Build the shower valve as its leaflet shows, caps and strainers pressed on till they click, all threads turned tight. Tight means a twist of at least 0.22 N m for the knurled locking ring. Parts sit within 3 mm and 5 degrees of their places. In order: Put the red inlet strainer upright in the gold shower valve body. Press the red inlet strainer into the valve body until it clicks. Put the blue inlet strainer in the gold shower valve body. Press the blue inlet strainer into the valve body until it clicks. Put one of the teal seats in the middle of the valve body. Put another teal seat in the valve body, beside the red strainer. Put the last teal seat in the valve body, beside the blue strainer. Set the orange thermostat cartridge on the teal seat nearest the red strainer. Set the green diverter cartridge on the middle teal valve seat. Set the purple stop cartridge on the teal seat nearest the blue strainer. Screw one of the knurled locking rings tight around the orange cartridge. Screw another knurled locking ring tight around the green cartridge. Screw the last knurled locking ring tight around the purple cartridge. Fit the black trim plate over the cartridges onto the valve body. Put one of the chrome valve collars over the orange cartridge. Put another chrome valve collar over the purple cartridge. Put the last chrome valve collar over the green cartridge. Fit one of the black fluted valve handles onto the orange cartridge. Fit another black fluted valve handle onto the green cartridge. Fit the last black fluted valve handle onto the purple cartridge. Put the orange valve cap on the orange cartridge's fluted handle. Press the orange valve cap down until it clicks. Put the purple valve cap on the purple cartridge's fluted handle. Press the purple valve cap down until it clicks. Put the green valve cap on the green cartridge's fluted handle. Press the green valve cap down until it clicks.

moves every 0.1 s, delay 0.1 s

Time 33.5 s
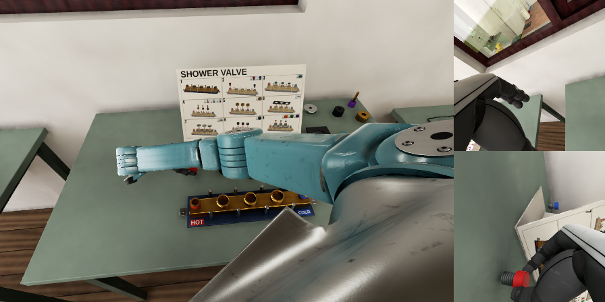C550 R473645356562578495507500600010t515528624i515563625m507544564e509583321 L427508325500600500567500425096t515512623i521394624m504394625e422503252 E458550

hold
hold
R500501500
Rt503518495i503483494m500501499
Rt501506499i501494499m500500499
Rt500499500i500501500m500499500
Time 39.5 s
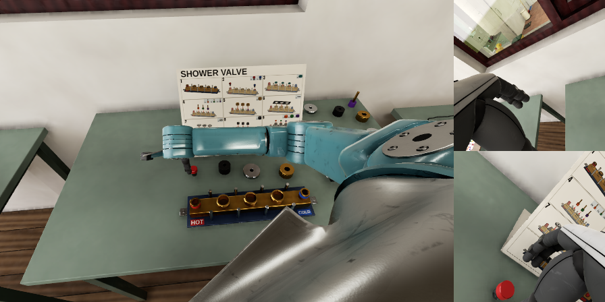C550 R474633356500600500506500600056t515509624i524579625m506583625e546585331 L427508325500600500567500425096t515512623i521394624m504394625e423503252 E458550

Rt500511500i500495500m500495500
Rt500503500m500495500
Rt500503500i500497500m500497500
Rt501501500i500499500m500499500
Rt501508499i500496500m500497500
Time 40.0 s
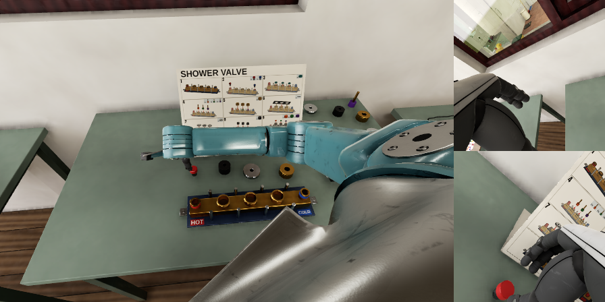C550 R474633356500600500506500600040t515518625i524574625m506574625e546585331 L427508325500600500567500425096t515512623i521394624m504394625e422503252 E458550

R500504500t500501500i500499500m500499500
R501510500t500508498i500496499m500495499
R501516499t500498500i500502500m500501500
R501520499m500501500
R500520500
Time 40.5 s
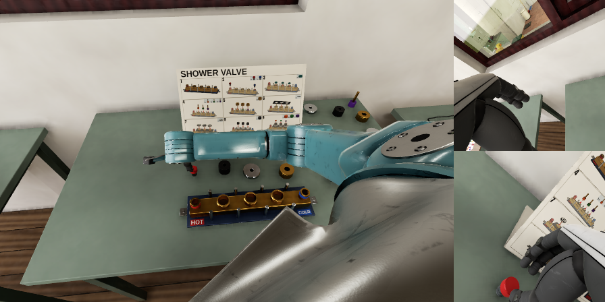C550 R474639356500600500506500600035t515522624i524573625m507573625e546587329 L427508325500600500567500425096t515512623i521394624m504394625e422503252 E458550

R500518500e500502498
R500513500
hold
hold
hold
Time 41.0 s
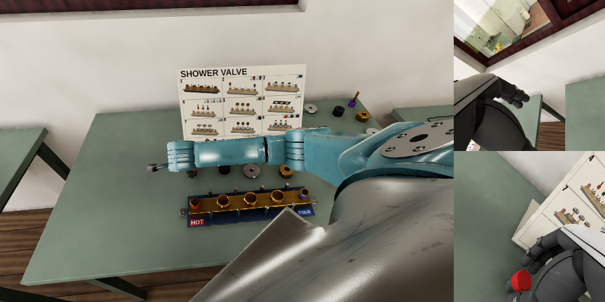C550 R474645356500600500506500600038t515520624i524573625m507573625e546588329 L427508325500600500567500425096t515512623i521394624m504394625e422503252 E458550

hold
Rt500502500i500498500m500499500
Rt500504500i500495500m500496500
Rt500504500
Rt500504500i500495500m500496500
Rt500503500i500495500m500496500
Rt500503500i500495500m500496500
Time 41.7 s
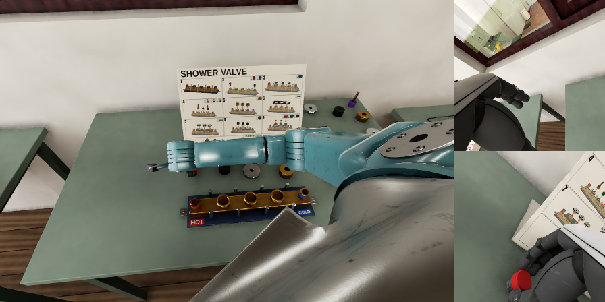C550 R474645356500600500506500600028t516525624i524568625m506569625e546588329 L427508325500600500567500425096t515512623i521394624m504394625e422503252 E458550

Rt500503500i500495500m500496500
Rt500503500i500495500m500496500
Rt500501500i500497500m500496500
Rt500499500i500501500m500496500
Rt500501500i500498500m500501500
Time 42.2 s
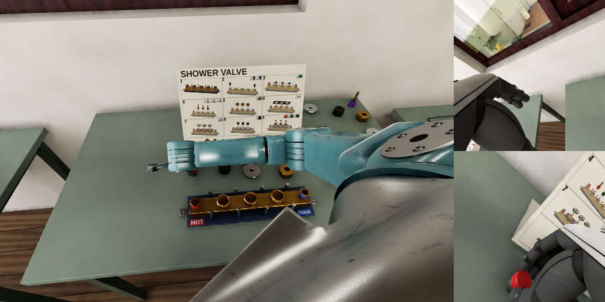C550 R474645356500600500506500600021t515526624i524563626m506563625e546588329 L427508325500600500567500425096t515512623i521394624m504394625e422503252 E458550

Rt500508499i499496499m500499499
Rt501514497i499493498m500496498
Rt501514497i499493498m500494498
R500499500t501514497i499491498m499493498
R500490499t501514496
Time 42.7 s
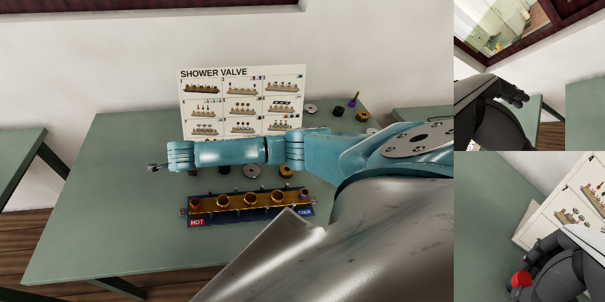C550 R474645356500600500506500600018t515528624i524562626m507563625e546588329 L427508325500600500567500425096t515512623i521394624m504394625e422503252 E458550

R500477498500499500500i498491497
R502464492500496500500t502515496
R503457484500492500500
R504460472500488500500t502516495m500493497
R506468463500484500500e513491506
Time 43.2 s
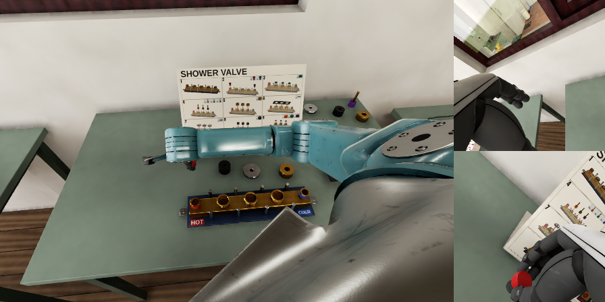C550 R475629351499600500497500600018t515528624i524561626m506562625e549585331 L427508325500600500567500425096t515512623i521394624m504394625e422503252 E458550

R507479459499481500500e513493504
R507487458499480499500e512497501
R507496458499481499500e510501498
R506503461500483500500e509502497
R504511472500488500500
